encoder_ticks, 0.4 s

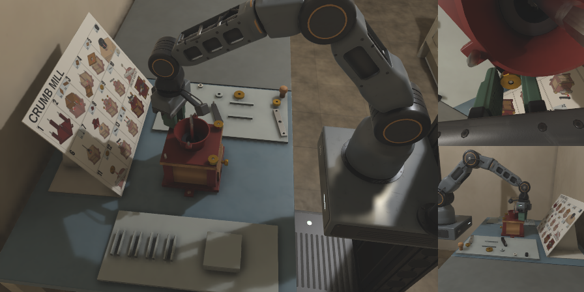R joints 1 37 85 0 59 -160, 581 -13 123, 0 0 -100, 37 93 0, 25. Torso joints 520. Base. Camera 398 614 782, 7 -64 -77, -99 -12 2
2064,2463,3012,2047,2718,230,25,520,0,0,2048

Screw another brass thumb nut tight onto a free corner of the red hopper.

2064,2463,3011,2048,2719,554,12,520,0,0,2048
